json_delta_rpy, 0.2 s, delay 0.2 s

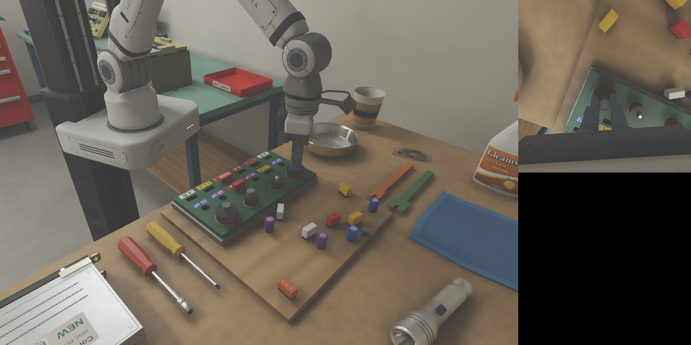R 594 -118 68, 0 0 -100, 16 -99 0, 15. Camera 743 -713 443, -30 77 -55, 92 38 2

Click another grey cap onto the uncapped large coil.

{"arm": {"position": {"x": -0.2, "y": 0.1, "z": 0.8}, "grip": 0.22}}
